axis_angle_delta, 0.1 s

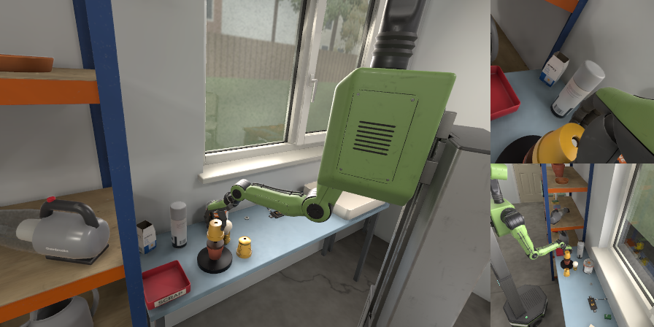R 532 -166 188, 0 0 -100, 100 -3 0, 51, tips 15 14 124, 21 80 125, 4 79 126, -13 74 122. Base. Camera 55 555 812, 42 -83 -36, -88 -47 7

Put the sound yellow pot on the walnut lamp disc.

position: 0.0 0.0 -0.2; rotation: -0.78 -0.17 -0.60 0.1; gripper: 3.6; thumb: 0.1 1.5 -0.2; index: -0.1 -0.9 -0.1; middle: 0.0 -0.6 -0.1; ring: 0.0 0.0 0.0
base: 0.0 0.0 0.0
